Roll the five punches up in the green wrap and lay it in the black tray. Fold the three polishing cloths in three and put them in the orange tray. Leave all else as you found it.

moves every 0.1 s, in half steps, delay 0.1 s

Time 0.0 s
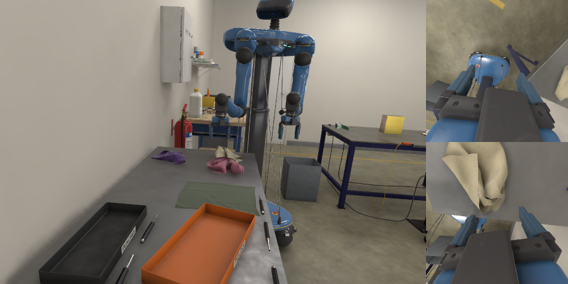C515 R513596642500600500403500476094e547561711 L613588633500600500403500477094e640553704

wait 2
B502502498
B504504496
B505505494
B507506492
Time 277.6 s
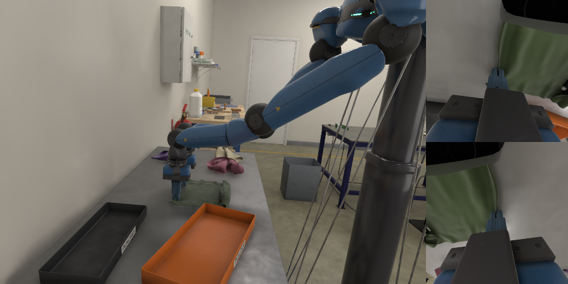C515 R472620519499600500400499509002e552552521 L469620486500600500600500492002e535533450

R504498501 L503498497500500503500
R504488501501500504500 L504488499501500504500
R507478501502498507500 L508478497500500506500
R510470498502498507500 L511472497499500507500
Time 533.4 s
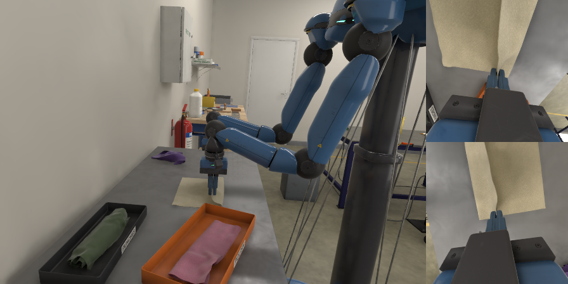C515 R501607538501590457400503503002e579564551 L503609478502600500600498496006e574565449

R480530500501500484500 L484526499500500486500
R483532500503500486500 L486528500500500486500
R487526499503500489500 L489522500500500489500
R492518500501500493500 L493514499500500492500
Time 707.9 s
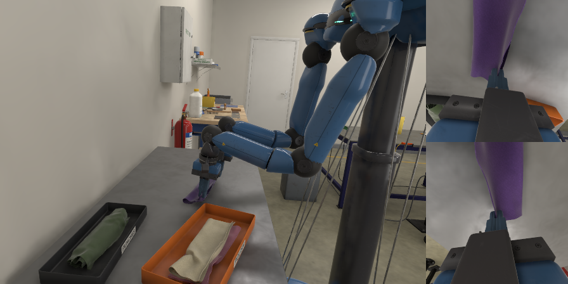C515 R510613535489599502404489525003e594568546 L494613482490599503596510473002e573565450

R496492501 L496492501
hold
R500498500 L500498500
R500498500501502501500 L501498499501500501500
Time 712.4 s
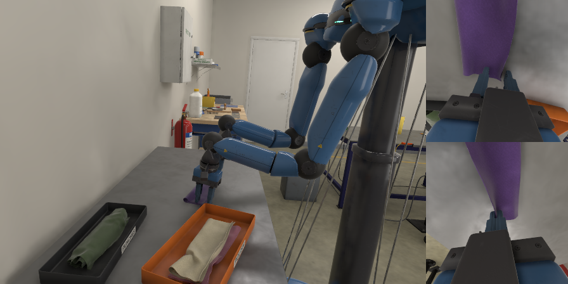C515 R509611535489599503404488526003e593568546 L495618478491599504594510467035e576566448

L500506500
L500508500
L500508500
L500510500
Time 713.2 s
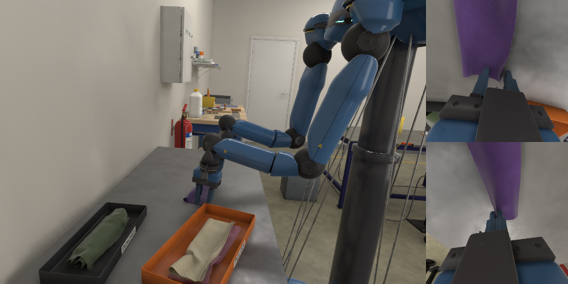C515 R509611535489599503404488526003e593568546 L496619478491600503594509467032e575565449

L492506503501500501494
L489506503
L493506502501500501496
L493508502
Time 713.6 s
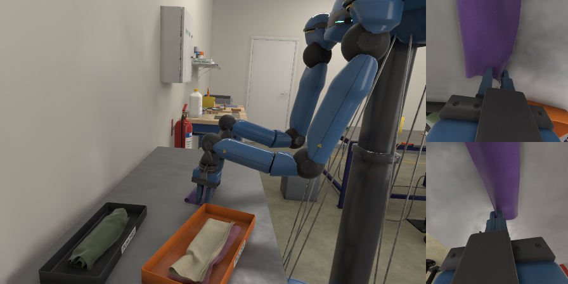C515 R509611535489599503404488526003e593568546 L494619478491599504594510467019e574565449

L496508501500500500496
L496506501
L496508501499500499495
L496508501
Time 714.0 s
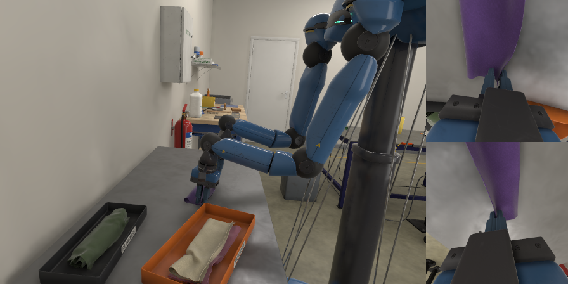C515 R509611535489599503404488526003e593568546 L493619479490599504594511467012e573565449

L496508501500500500494
L496508501500500500494
L496508501
L494508500
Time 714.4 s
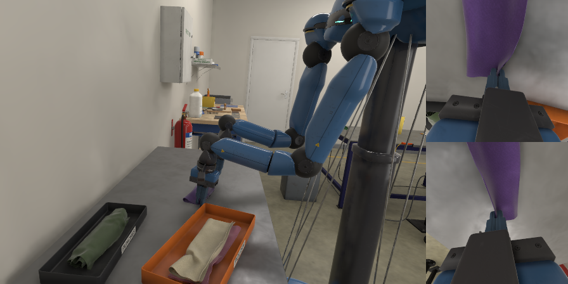C515 R509611535489599503404488526003e593568546 L492619479490599504594511467006e573565449

hold
L497508500500500497490
L500508500
hold
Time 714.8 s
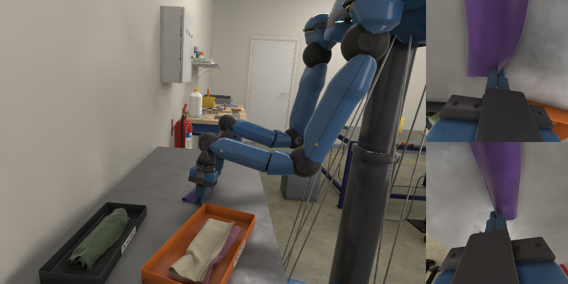C515 R509611535489599503404488526003e593568546 L491619479490599504594510467005e572564450

L501508499500500500500
hold
hold
hold
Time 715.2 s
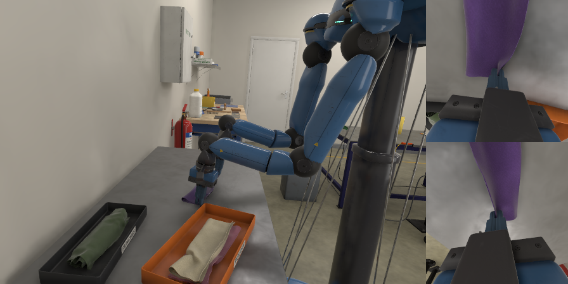C515 R509611535489599503404488526003e593568546 L491619479490599504594511467003e572565450

L500502500
R497500500 L500496500
L500490500
R497498500 L500484500
R497496500500500503500 L500480500
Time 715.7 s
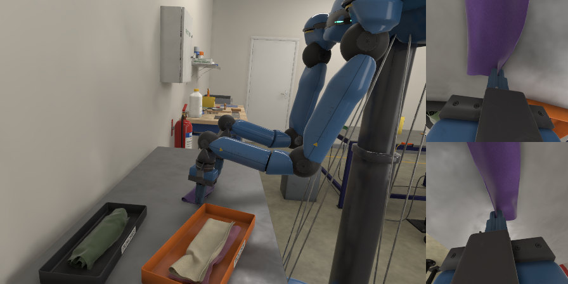C515 R509611535489599503404488526003e593568546 L491618479490599504594510467003e572565450

L500478500
R500496500501502501500 L499476501500500503500
R500494500 L499476501
R497492500500502503500 L499476501500498503500
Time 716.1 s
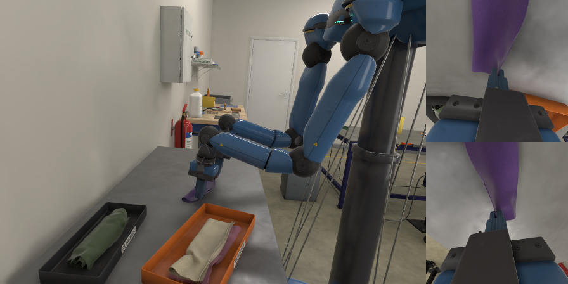C515 R508610535488599504405487527003e593568546 L491613480489599504594511467003e572564450

R497490500 L497474500501498504500
R497486500500502503500 L497474500501498504500
R494480500501502504500 L494472500503498506500
R493472502503502508500 L492470503503496508500
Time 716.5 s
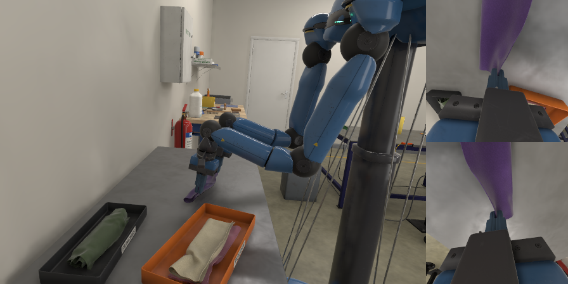C515 R507607535485599504405484528003e593568546 L490606480485599505594516468003e572565450

R493468502503502511500 L493470502503496508500
R493466502503502511500 L493470502503498508500
R494464500503502508500 L494468500502498510500
R497464500503500508500 L497466500502500510500
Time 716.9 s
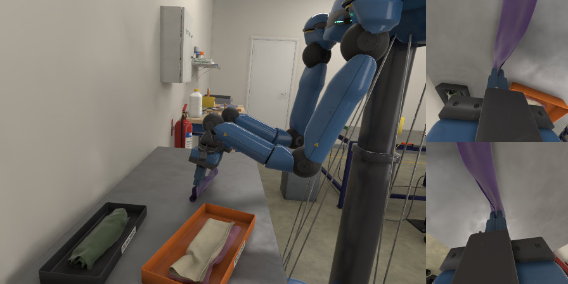C515 R506600535478597507407477529003e594568546 L489600480479598507593522471003e573565450

R497464500503500508500 L497464500503500508500
R500462500503500508500 L497462500503500508500
R499460499503500508500 L499460499503500508500
R499462499502500507500 L499462499503500508500
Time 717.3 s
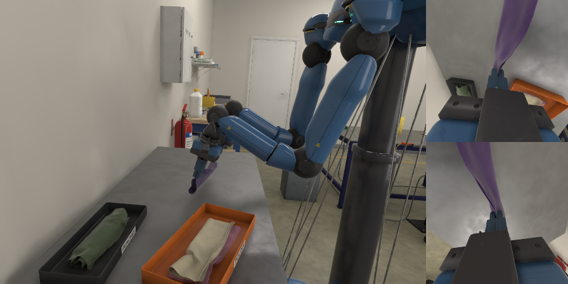C515 R505592535472596509409471528003e594568545 L488592480473596508591528471003e574565449

R499466499502500507500 L499466499502500507500
R499476499 L499476499501500504500
R500484500501500504500 L500484500501500504500
R500492500 L500490500
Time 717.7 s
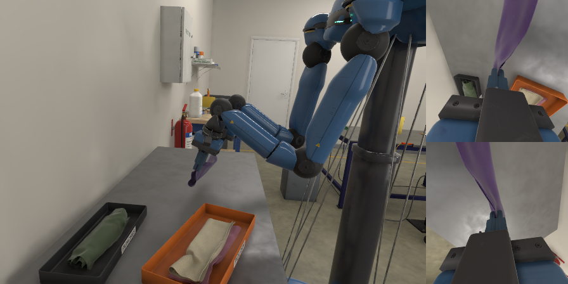C515 R505585535467594510410466528003e593568545 L488586480468594510590533472003e574565449

hold
hold
hold
hold
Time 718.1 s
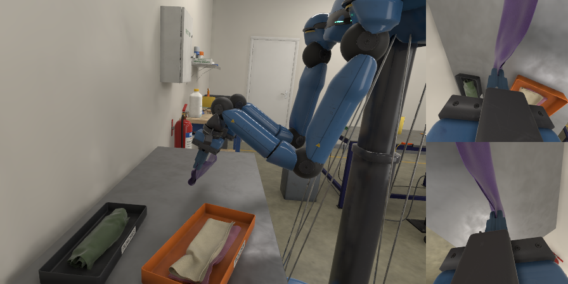C515 R505585535467594510410466528003e593568545 L488585480468594510590534472003e574565449

B500504500
R500498500 L500500500 B500514500
B499525500
B498535500
